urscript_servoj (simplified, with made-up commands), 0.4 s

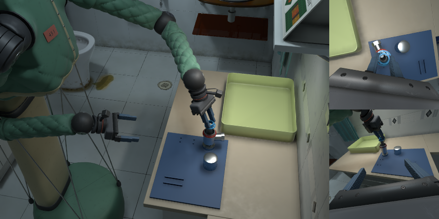R joints -37 -3 -7 141 -158 36 -30, 456 -115 965, 90 32 -31, 34 -94 0, 110. L joints 51 30 -71 106 -140 78 45, 750 -2 940, 37 -17 -91, -41 -91 0, 30. Torso joints 850. Camera 821 -1106 2050, -17 71 -69, 98 20 -3
right: servoj([-0.6526, -0.0580, -0.1301, 2.4551, -2.7560, 0.6247, -0.5300])
right: rq_move(0)
left: servoj([0.8904, 0.5262, -1.2458, 1.8474, -2.4427, 1.3674, 0.7843])
left: rq_move(186)
set_torso([0.850])

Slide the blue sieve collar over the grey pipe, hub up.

left: servoj([0.8905, 0.5241, -1.2476, 1.8424, -2.4441, 1.3681, 0.7833])
left: rq_move(190)
